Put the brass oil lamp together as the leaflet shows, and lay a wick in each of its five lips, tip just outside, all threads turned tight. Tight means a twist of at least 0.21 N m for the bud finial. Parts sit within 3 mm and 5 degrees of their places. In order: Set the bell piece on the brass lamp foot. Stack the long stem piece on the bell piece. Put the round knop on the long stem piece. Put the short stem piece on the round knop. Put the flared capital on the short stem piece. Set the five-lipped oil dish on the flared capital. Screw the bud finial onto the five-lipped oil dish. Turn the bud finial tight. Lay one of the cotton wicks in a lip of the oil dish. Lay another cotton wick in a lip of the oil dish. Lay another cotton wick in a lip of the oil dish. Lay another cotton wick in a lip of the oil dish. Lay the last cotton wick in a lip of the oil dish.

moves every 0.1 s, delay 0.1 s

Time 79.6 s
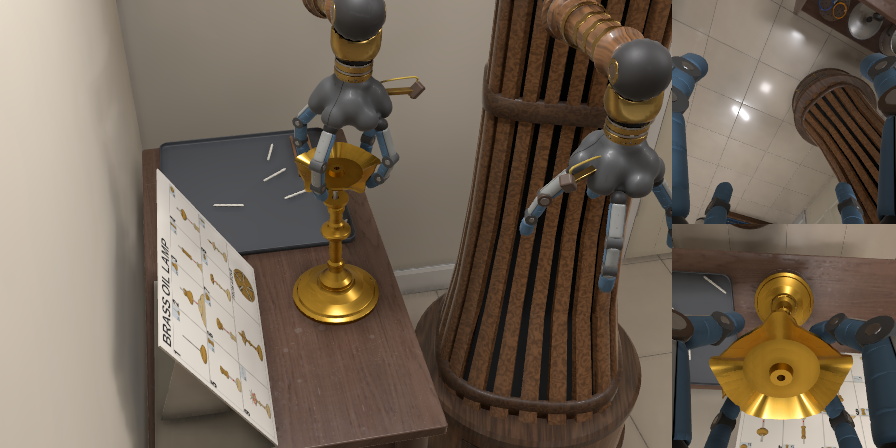C540 R502710541493600499448496415124t500433678i550499677m503576679r418496679e493662642 L600710501500600500401500514196t500610679i610500679m500390679r390500679e598651605

hold
hold
hold
hold
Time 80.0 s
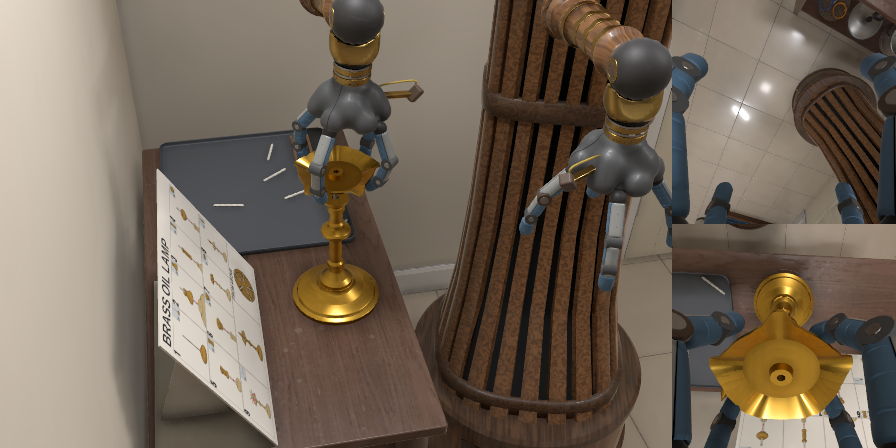C540 R502711541494600499448496414124t500433678i550499677m503576679r418496679e492661643 L600710501500600500401500514196t500610679i610500679m500390679r390500679e598651604

hold
hold
R502497501
hold
hold
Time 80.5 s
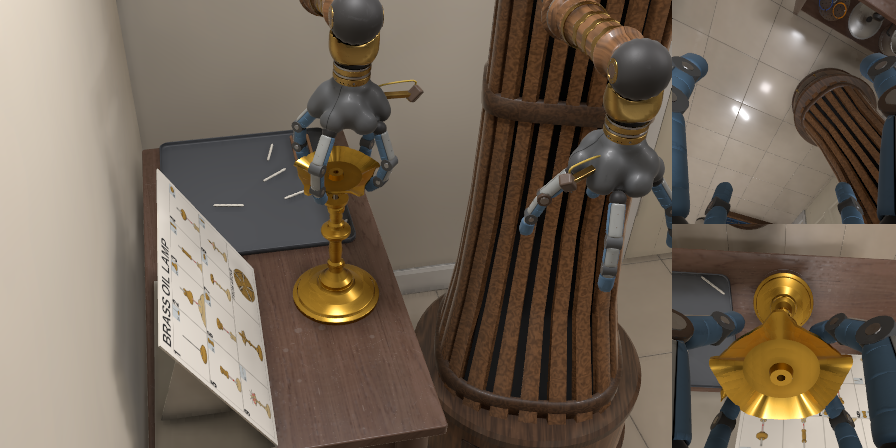C540 R502711541494600499448496414124t500433678i550499677m503576679r418496679e492661643 L600710501500600500401500514196t500610679i610500679m500390679r390500679e598651604

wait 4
R501498501500500501500
R501501501500500502500e494496499
R501504501500500503500e490492500
R501506501e489491500
